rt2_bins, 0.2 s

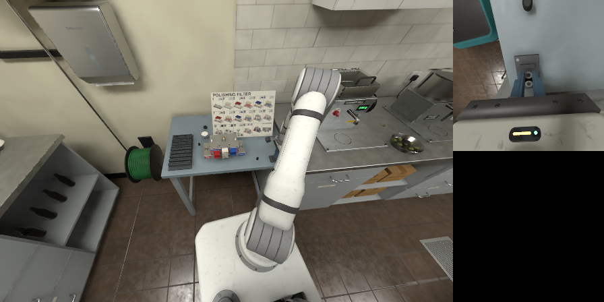R 482 -304 883, 0 1 -100, 99 -13 0, 14. Base. Camera -1 131 1620, 62 -15 -77, -23 -97 0

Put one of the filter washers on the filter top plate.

0 139 155 145 128 128 143 255 128 128 128
